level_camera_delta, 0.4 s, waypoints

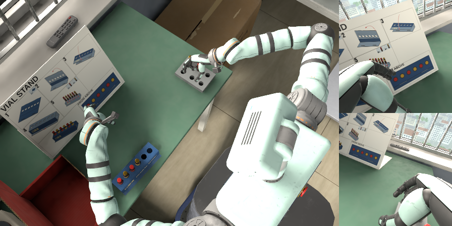R 93 1250 663, -32 86 -39, -77 0 63, 28, tips 13 11 104, 13 67 105, 5 36 62. L -225 1216 485, 34 88 33, 76 -5 -64, 81, tips 13 11 103, 18 -89 104, 3 -89 105. Base. Camera 1367, 1 93 37, 100 -1 0

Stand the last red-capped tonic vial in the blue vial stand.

R562502597500518500501t500500500i500499500m500500500 L500500500t500500500i500500500m500500500 B500500500
